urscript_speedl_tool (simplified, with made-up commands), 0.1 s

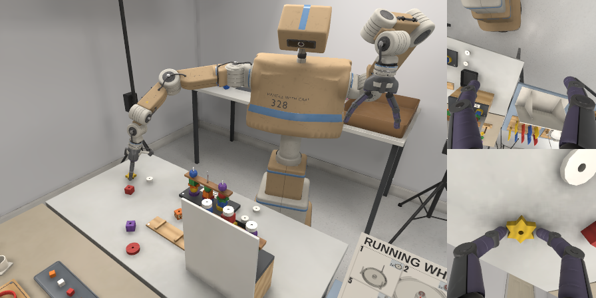R -423 813 1190, -24 97 -5, 20 0 -98, 46, tips 0 -32 146, 0 31 146. L 470 392 880, -1 100 -3, 96 0 -28, 126, tips 0 75 146, 0 -74 147. Base. Camera 1630, 1 49 87, 100 -1 0

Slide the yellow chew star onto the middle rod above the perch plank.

right: speedl(in_tool([0.000, 0.000, 0.000, 0.00, 0.00, 0.00]), a=5)
right: rq_move(191)
right: set_thumb([0.000, 0.116, 0.000])
right: set_index([0.000, -0.113, 0.001])
left: speedl(in_tool([0.000, 0.000, 0.000, 0.00, 0.00, 0.00]), a=5)
left: rq_move(0)
left: set_thumb([0.000, 0.000, 0.000])
left: set_index([0.000, 0.000, 0.000])
set_base([0.000, 0.000, 0.00])
